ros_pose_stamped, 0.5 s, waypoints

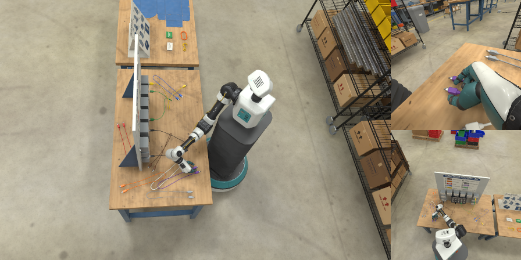R 444 -72 27, -61 33 -72, 49 87 0, 16, tips 15 25 124, 15 68 126, 6 44 74, -10 40 66, -21 39 60. Base. Camera 1114 195 1968, -42 -21 -88, -64 76 12
pose: {position: {x: 0.4439, y: -0.0717, z: 0.0268}, orientation: {x: -0.233, y: -0.898, z: -0.092, w: 0.362}}
gripper: {position: 0.0165}
thumb: {thumb_x: 0.0149, thumb_y: 0.0247, thumb_z: 0.1242}
index: {index_x: 0.0147, index_y: 0.0684, index_z: 0.1257}
middle: {middle_x: 0.0064, middle_y: 0.0440, middle_z: 0.0745}
ring: {ring_x: -0.0098, ring_y: 0.0404, ring_z: 0.0661}
little: {little_x: -0.0210, little_y: 0.0387, little_z: 0.0599}
base: {forward: 0.0000, left: 0.0000, turn_left: 0.000}

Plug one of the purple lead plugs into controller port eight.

pose: {position: {x: 0.4442, y: -0.0721, z: 0.0146}, orientation: {x: -0.234, y: -0.898, z: -0.092, w: 0.361}}
gripper: {position: 0.0162}
thumb: {thumb_x: 0.0153, thumb_y: 0.0244, thumb_z: 0.1241}
index: {index_x: 0.0144, index_y: 0.0676, index_z: 0.1257}
middle: {middle_x: 0.0064, middle_y: 0.0440, middle_z: 0.0746}
ring: {ring_x: -0.0098, ring_y: 0.0405, ring_z: 0.0654}
little: {little_x: -0.0207, little_y: 0.0386, little_z: 0.0599}
base: {forward: -0.0001, left: -0.0003, turn_left: 0.000}
